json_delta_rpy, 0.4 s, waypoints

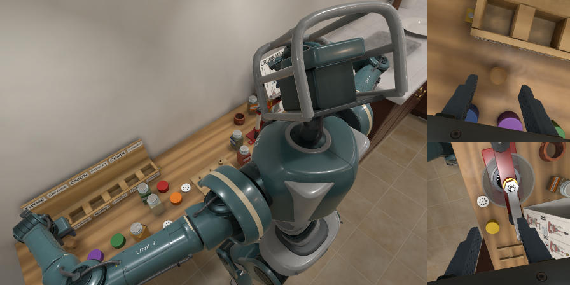R 341 -351 273, 0 0 -100, 100 -1 0, 48. L 436 627 93, 25 1 -97, 2 -100 -1, 55. Base. Camera -130 390 905, 52 -39 -76, -64 -77 -4

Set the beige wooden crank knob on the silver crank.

{"right": {"position": {"x": 0.1, "y": 0.0, "z": 0.0}}, "left": {"position": {"x": 9.6, "y": -0.1, "z": -52.8}}, "base": {"forward": 0.0, "left": -0.2, "turn_left": 0.0}}
